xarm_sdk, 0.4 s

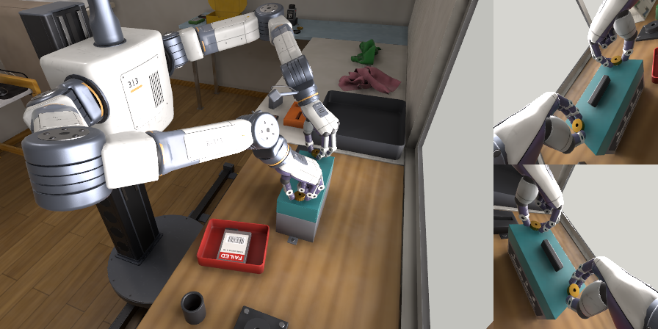R 590 -88 138, 0 1 -100, 88 47 1, 19, tips 15 29 124, 24 63 125, 7 64 125, -10 43 56, -22 42 51. L 590 96 138, 0 0 -100, -88 47 0, 19, tips 16 -29 124, 24 -64 126, 6 -64 125, -10 -43 56, -22 -41 51. Base. Camera 692 -637 659, -31 72 -62, 93 37 -3
right.set_servo_cartesian([589.5, -88.1, 138.1, 179.7, -0.2, 118.1])
right.set_gripper_position(170)
right.move_thumb(15.4, 28.8, 123.9)
right.move_index(24.1, 62.5, 125.0)
right.move_middle(6.6, 63.6, 124.9)
right.move_ring(-10.1, 42.6, 55.9)
right.move_little(-22.0, 42.2, 50.7)
left.set_servo_cartesian([589.7, 95.9, 138.1, -179.9, 0.2, -118.0])
left.set_gripper_position(171)
left.move_thumb(16.0, -29.3, 124.1)
left.move_index(23.6, -63.6, 125.6)
left.move_middle(6.2, -63.5, 125.2)
left.move_ring(-10.5, -42.8, 56.0)
left.move_little(-22.0, -41.5, 50.7)
base.move(0.0, 0.0, 0.0)

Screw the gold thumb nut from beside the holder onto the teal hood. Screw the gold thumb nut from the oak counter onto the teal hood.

right.set_servo_cartesian([582.6, -100.8, 138.1, 179.7, -0.2, 118.1])
right.set_gripper_position(293)
right.move_thumb(15.2, 23.5, 124.0)
right.move_index(23.8, 71.4, 125.1)
right.move_middle(6.5, 71.6, 125.0)
right.move_ring(-10.1, 40.6, 60.4)
right.move_little(-21.5, 40.2, 52.7)
left.set_servo_cartesian([575.2, 95.7, 138.0, -180.0, 0.2, -118.0])
left.set_gripper_position(292)
left.move_thumb(16.0, -23.6, 124.1)
left.move_index(23.6, -72.0, 125.3)
left.move_middle(6.1, -71.6, 124.9)
left.move_ring(-10.5, -42.3, 59.5)
left.move_little(-21.5, -40.0, 53.7)
base.move(0.0, 0.2, 0.0)
